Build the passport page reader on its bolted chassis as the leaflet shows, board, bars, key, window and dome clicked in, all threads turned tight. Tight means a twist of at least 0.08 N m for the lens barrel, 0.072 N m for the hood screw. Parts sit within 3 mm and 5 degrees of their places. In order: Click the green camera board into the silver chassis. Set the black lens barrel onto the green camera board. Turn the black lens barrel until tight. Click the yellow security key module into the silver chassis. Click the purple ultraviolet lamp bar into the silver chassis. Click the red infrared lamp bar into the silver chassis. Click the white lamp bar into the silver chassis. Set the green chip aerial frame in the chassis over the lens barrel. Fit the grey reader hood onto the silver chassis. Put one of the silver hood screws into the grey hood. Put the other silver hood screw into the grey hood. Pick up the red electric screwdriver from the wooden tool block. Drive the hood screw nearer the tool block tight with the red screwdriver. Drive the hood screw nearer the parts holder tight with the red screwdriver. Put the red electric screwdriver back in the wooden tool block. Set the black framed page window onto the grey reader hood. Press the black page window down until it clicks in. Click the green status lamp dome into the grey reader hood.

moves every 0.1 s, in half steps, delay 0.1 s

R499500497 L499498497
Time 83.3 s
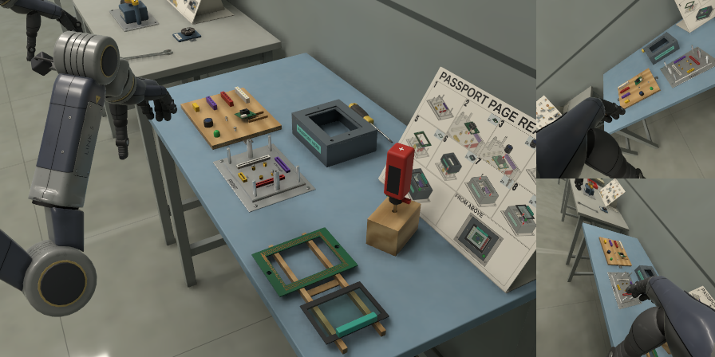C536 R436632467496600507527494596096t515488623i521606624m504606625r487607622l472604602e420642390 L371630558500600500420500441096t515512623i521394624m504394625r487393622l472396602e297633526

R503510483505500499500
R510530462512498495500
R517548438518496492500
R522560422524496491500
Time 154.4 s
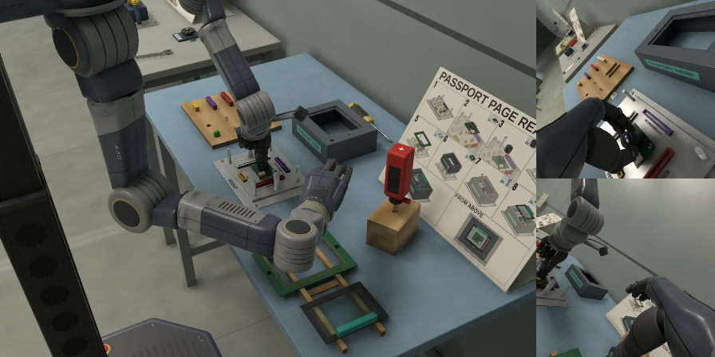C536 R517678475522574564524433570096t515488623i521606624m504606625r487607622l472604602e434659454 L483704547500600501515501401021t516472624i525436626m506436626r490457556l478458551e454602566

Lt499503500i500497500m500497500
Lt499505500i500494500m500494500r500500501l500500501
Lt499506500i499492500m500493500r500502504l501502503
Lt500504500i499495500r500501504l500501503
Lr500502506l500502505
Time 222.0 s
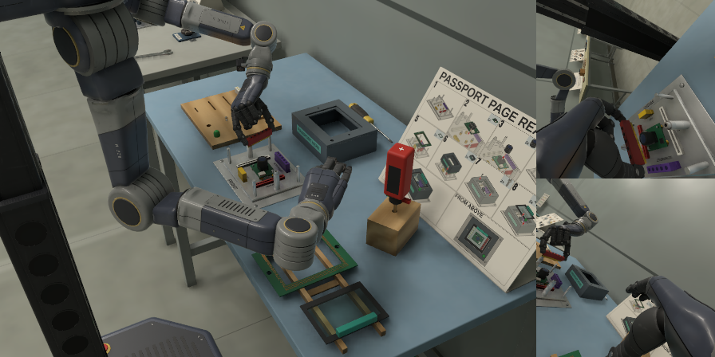C536 R517678476522574564524433570096t515488623i521606624m504606625r487607622l472604602e434659455 L483689548530586460580500561048t514496624i516412626m506455563r490458556l478458551e425623603

L522556430501530498500
L510566459501518498500
L501558487
L497532501
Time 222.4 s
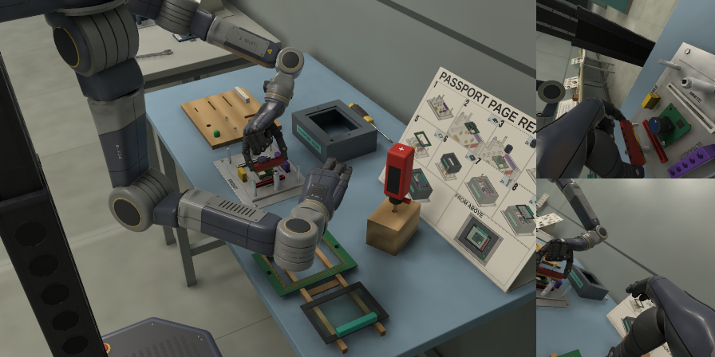C536 R517679476522574564524433570096t515488623i521606624m504606625r487607622l472604602e434659455 L487701535522587455590500544048t514496624i516412626m506455563r490458556l478458551e436625588

L496510502
hold
Lt503466496r500499500
hold
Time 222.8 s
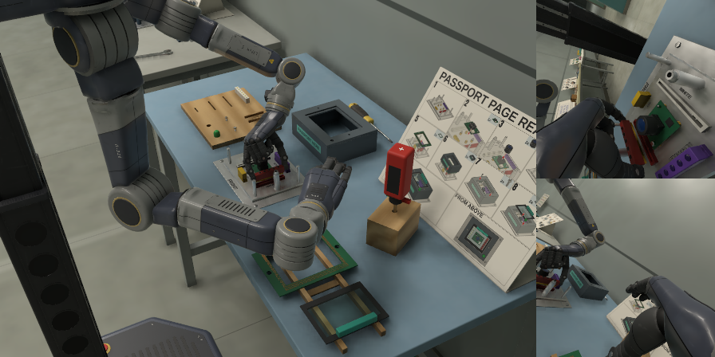C536 R516678476522574564524433570096t515488623i521606624m504606625r487607622l472604602e434659455 L487703536522587455590500545048t514496624i516412626m506455563r490458556l478458551e436626587

L497500501
L497504501501500503500
L496504502501498503500
L496504502
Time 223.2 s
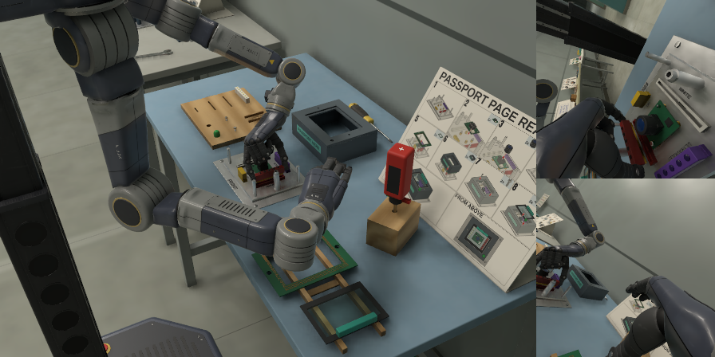C536 R517678476522574564524433570096t515488623i521606624m504606625r487607622l472604602e434659455 L487704536521587456589501545048t514496624i516412626m506455563r490457556l478458551e436626586

L497506501
L497506501
L497504501t504466496
L496504500
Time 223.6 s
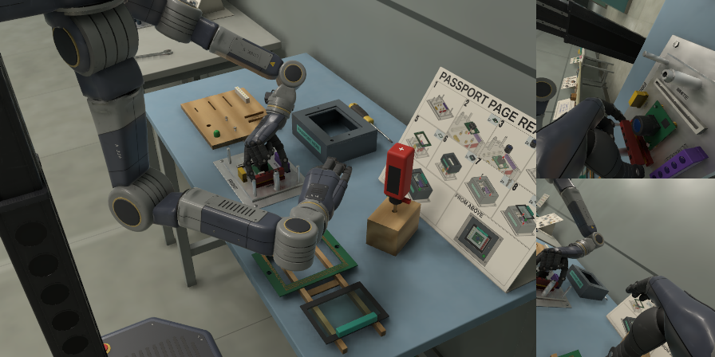C536 R517678476522574564524433570096t515488623i521606624m504606625r487607622l472604602e434659455 L487706536522587456589501545048t514496624i516412626m506455563r490457556l478458551e436626585

hold
hold
hold
hold
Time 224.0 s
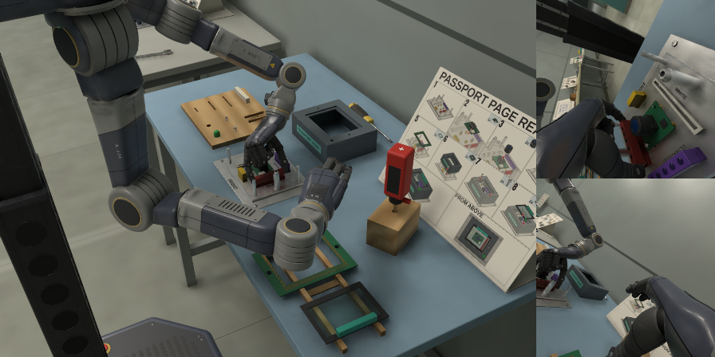C536 R517678476522574564524433570096t515488623i521606624m504606625r487607622l472604602e434659455 L487706536522587456589501545048t516496625i516412626m506455563r490457556l478458551e436627585

hold
hold
L495498501
hold
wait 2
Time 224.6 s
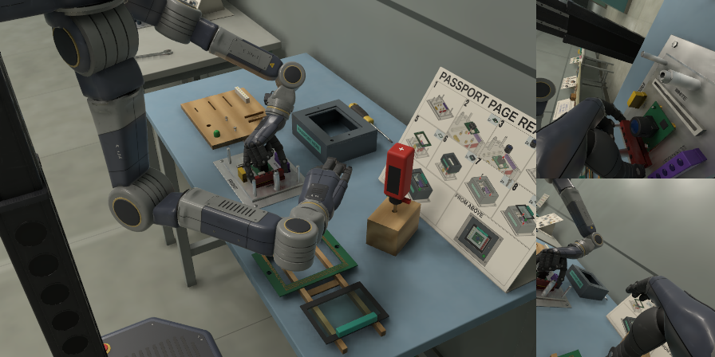C536 R517678476522574564524433570096t515488623i521606624m504606625r487607622l472604602e434659455 L487706536522587456589501545048t515496625i516412626m506455563r490457556l478458551e436627586

L497502501
L497506501
L497510501
L496512502
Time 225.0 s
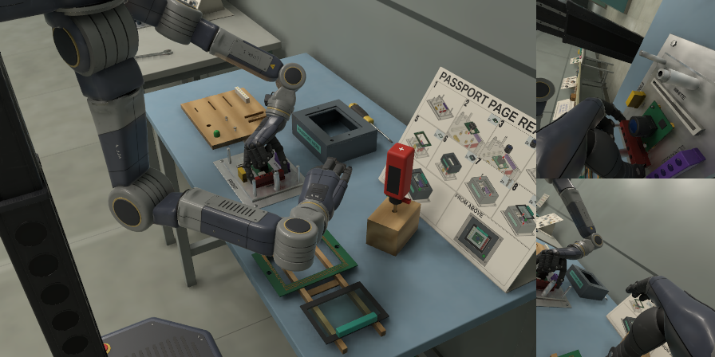C536 R516678476522574564524433570096t515488623i521606624m504606625r487607622l472604602e434659455 L487707536522587456589501545048t515496624i515412625m506455563r490457556l478458551e437627585

L496514502
L497518501
L497522501502500501500
L496524500t504466496
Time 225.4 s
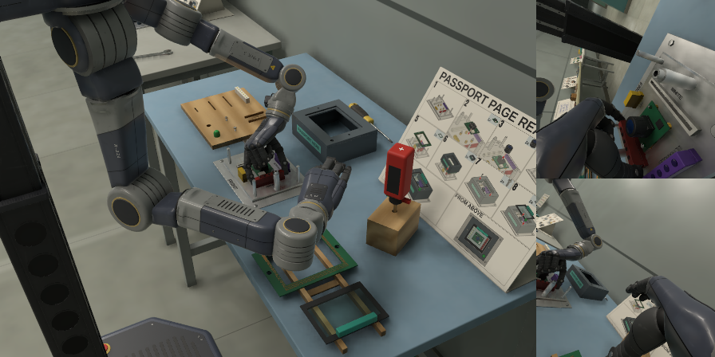C536 R516678476522574564524433570096t515488623i521606624m504606625r487607622l472604602e434659455 L487708536522587455589501545048t512496624i514412625m506455563r490457556l478458551e437627583

L497526498
L498498499500500500500
hold
hold
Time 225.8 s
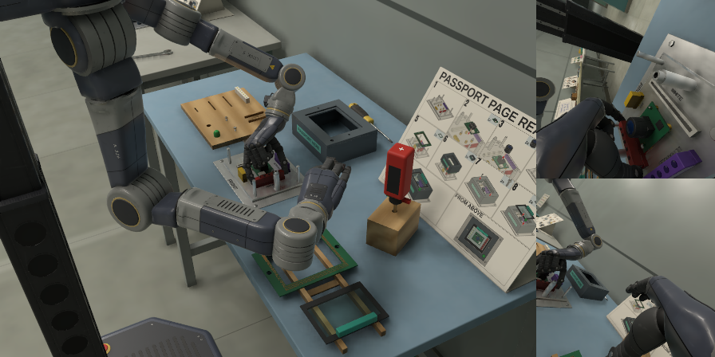C536 R517679476522574564524433570096t515488623i521606624m504606625r487607622l472604602e434660454 L487708536522587455589502546048t513496624i515412625m506455563r490457556l478458551e437627584

hold
hold
hold
L497502498502500501500t501478499i501523498
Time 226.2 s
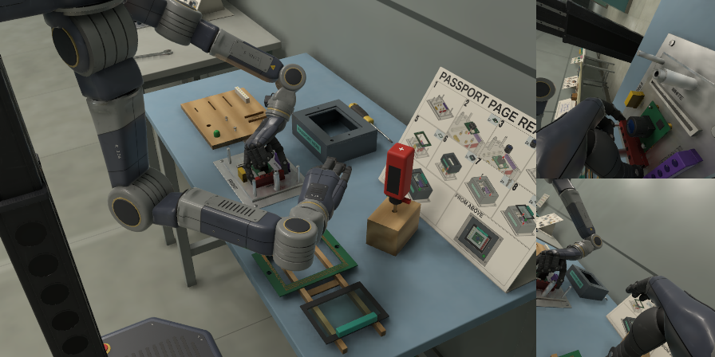C536 R516678476522574564524433570096t515488623i521606624m504606625r487607622l472604602e434659455 L487707536522587455589501546048t513496624i515412625m506455563r490457556l478458551e437627584

Lt500495500i500505500
Lt500501500i500499500
L496500500t500502500i500498500
Lt501503500i501497500
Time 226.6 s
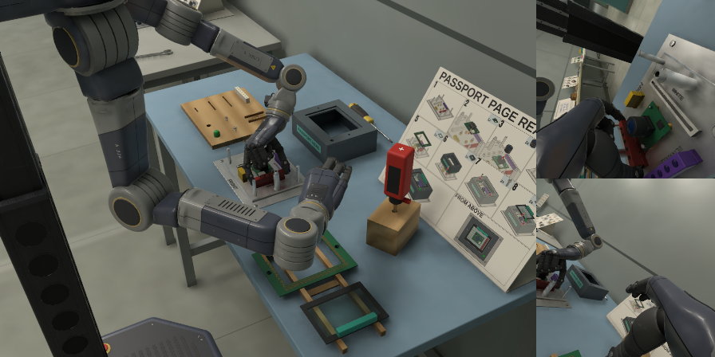C536 R517678476522574564524433570096t515488623i521606624m504606625r487607622l472604602e434659455 L487708536521587456589502546052t512499624i515410625m506455563r490457556l478458551e437627584

Lt501504500i501495500m500500501r500500501l500500501
L498498499t501503500i500495500m500501505r500501502l501502503
Lt502502500m500501506r500502506l500501503
Lm500500506r500501504l501502505
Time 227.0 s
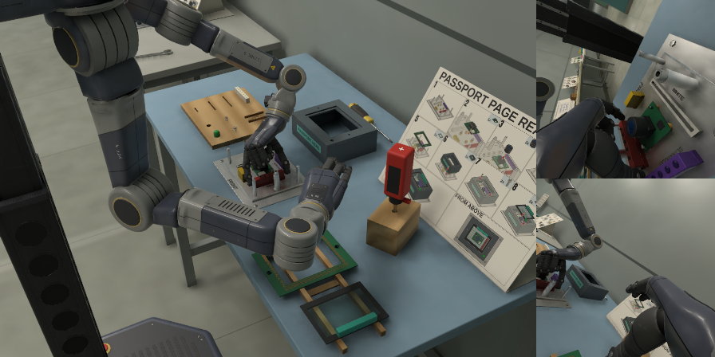C536 R517678476522574564524433570096t515488623i521606624m504606625r487607622l472604602e434659455 L487708536521587456589502546058t514503624i515404625m506456567r490459559l478460554e437627584

Lt501500500m500500506l500500503
L497494501t500503500i500497500m500500505r500500502l500500503
L496478502t500507499i500493499l500500502
L495458504t500507500r500500502
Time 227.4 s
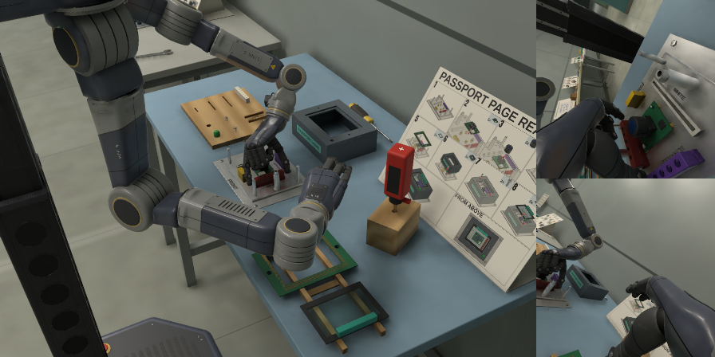C536 R517678476522574564524433570096t515488623i521606624m504606625r487607622l472604602e434659455 L487706536521587456589502546063t515506624i515400625m506456573r490459563l478460558e436627586

L493442519503492499500m500500501r500500502l501500501
L489436540502484501500r500500502l501500501
L481458570502472501500
L476484593502462501500r500501501l500501501
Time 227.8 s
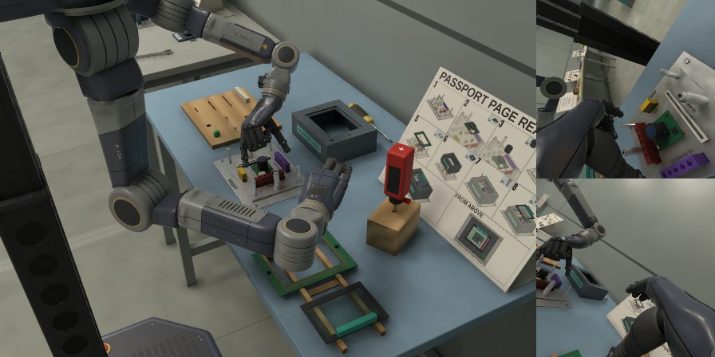C536 R517678476522574564524433570096t515488623i521606624m504606625r487607622l472604602e434659455 L485694545526588460583501556069t515510623i515397624m506456574r490459565l479460559e428624599

L473494602502458504500r500501501
L473496602502458504500
L476498602503456502500
L476498602502456504500
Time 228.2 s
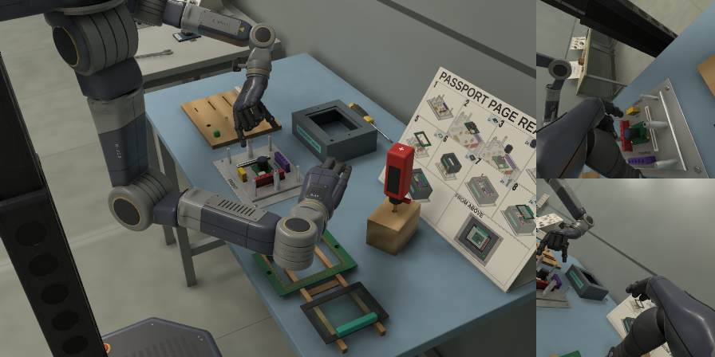C536 R516678476522574564524433570096t515488623i521606624m504606625r487607622l472604602e434659455 L480694568536589472560501580069t515510623i515397624m506456574r490460566l478461560e409625612

L476496602502458504500
L476496602502458504500
L478496603502458504500
L479498601502458504500
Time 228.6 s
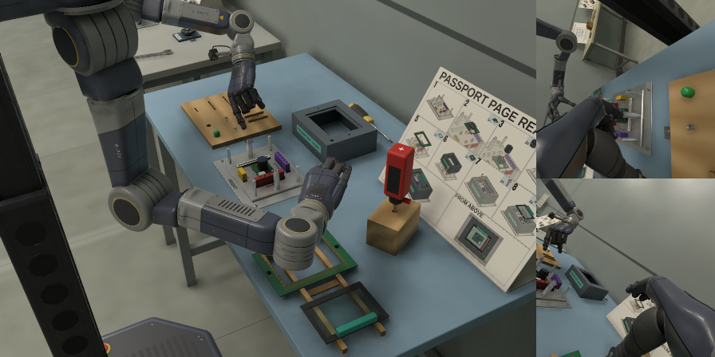C536 R516678476522574564524433570096t515488623i521606624m504606625r487607622l472604602e434659455 L475693590540591486532501595069t515510623i515397624m506456574r490460566l478461560e394625617

L479496601502456504500
L477496600502456504500
L479496601501458503500
L479496601500458504500
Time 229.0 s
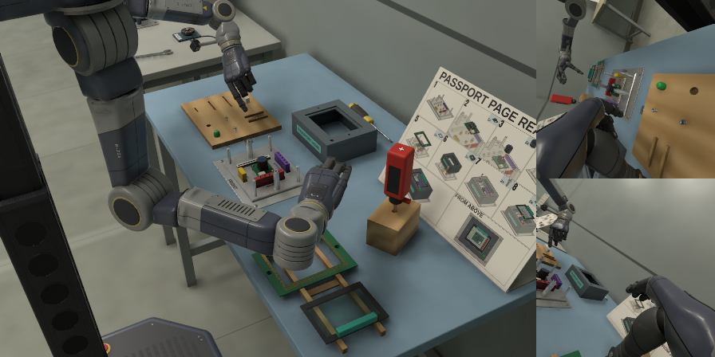C536 R516678476522574564524433570096t515488623i521606624m504606625r487607622l472604602e434659455 L471693613540592500500500600069t515510623i515397624m506456574r490460566l478461560e384624619

L479496601500456504500
L479498601500456504500
L480502599501458503500
L482510591501462503500
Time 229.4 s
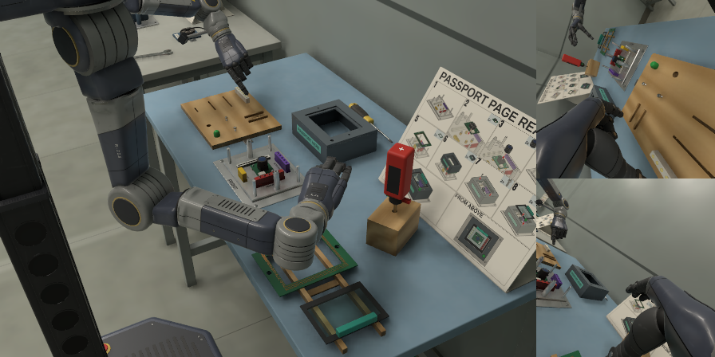C536 R516678476522574564524433570096t515488623i521606624m504606625r487607622l472604602e434659455 L466693636535593511467501595069t515510623i515397624m506456574r490460566l478461560e380622620

L487528562501474503500
L494540527502488501500
L500530504502496501500
hold
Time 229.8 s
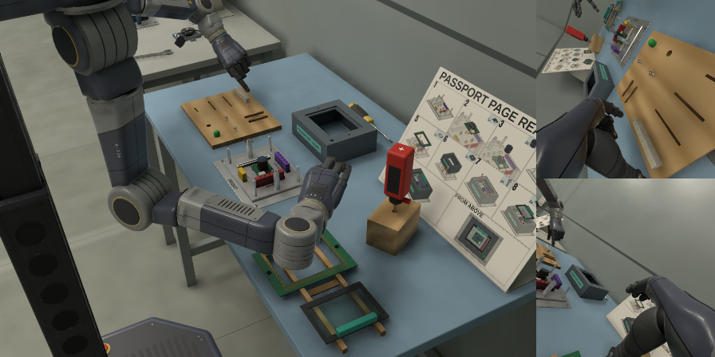C536 R516678477522574564524433570096t515488623i521606624m504606625r487607622l472604602e434659455 L464700645532594516455500590069t515510623i515397624m506456574r490460566l478461560e383624619

L499498497
hold
hold
hold
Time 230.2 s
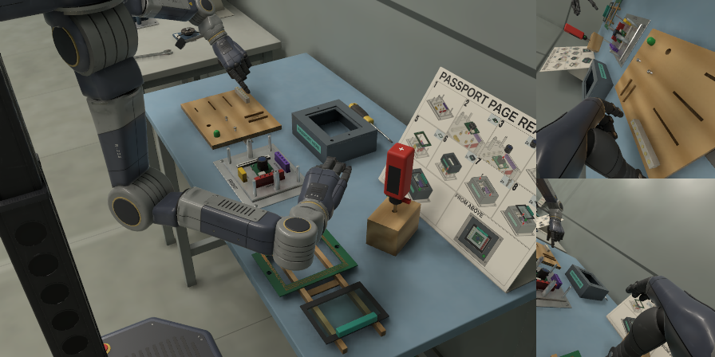C536 R516678476522574564524433570096t515488623i521606624m504606625r487607622l472604602e434659455 L464700645532594516455500590069t515510623i515397624m506456574r490460566l478461560e383624619

L500498496
hold
hold
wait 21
L499516497
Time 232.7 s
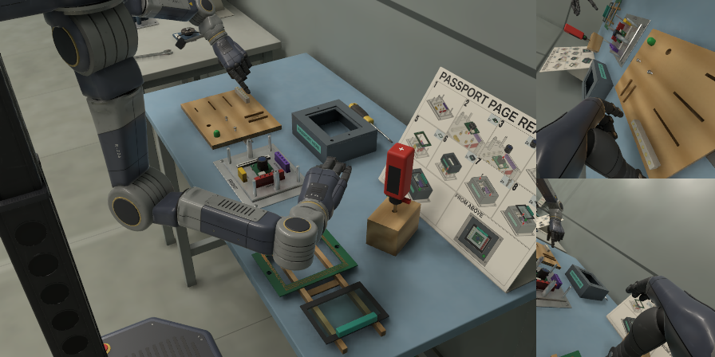C536 R516678476522574564524433570096t515488623i521606624m504606625r487607622l472604602e434659455 L464700645532594516456500590069t515510623i515397624m506456574r490460566l478461560e383624619

L500534496
L502540497
L501532498
L498518499
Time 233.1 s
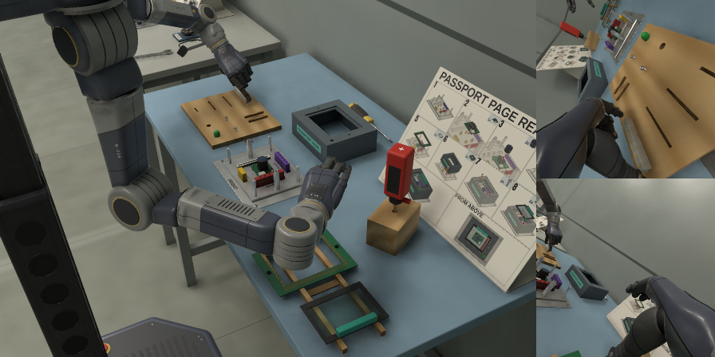C536 R516678477522574564524433570096t515488623i521606624m504606625r487607622l472604602e434659455 L465707645532594516456500590069t515510623i515397624m506456574r490460566l478461560e388626617

hold
L497498498501500498500
hold
hold
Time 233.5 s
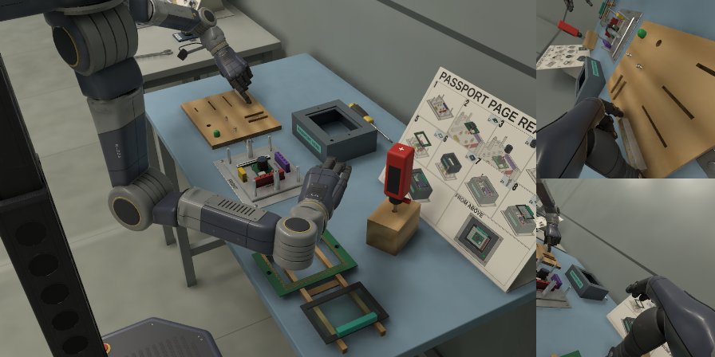C536 R516678476522574564524433570096t515488623i521606624m504606625r487607622l472604602e434659455 L465708645532593516456500590069t515510623i515397624m506456574r490460566l478461560e388627617

hold
hold
L499498497
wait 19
Lt500495501i500504501
Lt500486501i500515501
Lt500486501i500515501
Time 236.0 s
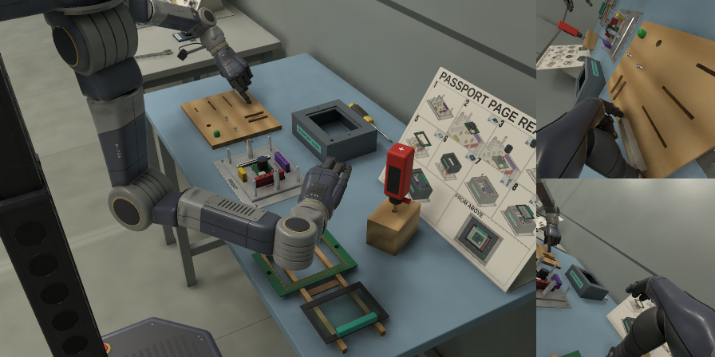C536 R516678476522574564524433570096t515488623i521606624m504606625r487607622l472604602e434659455 L465708645532593516456500590064t515507624i515400625m506456574r490460566l478461560e388627617

Lt500494500i500505500
Lt500490502i500509502m500500499r500500499l501500499
Lt501477502i501522502m500500497r500500497l501500497
Lt501466500i502534499
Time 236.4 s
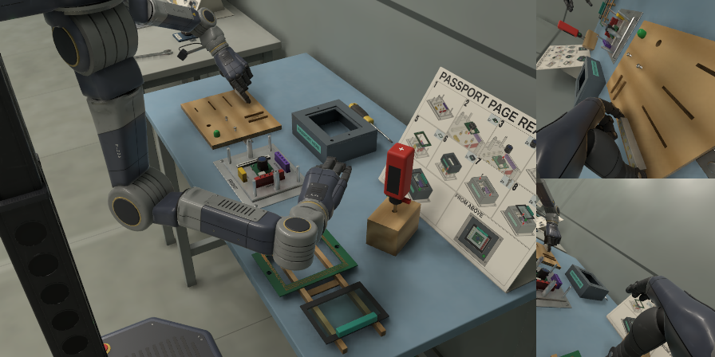C536 R516678476522574564524433570096t515488623i521606624m504606625r487607622l472604602e434659455 L465708645532593516456500590058t515503624i515404625m506456574r490460565l479461559e388627617

L498490499i502534499m500500497r500500497l501500497
L499480497t501466499i502535498m500500497r500500497l501499497
L500458484500508500500m500500497
L502438464500518500500m500500497r500500497l500500498
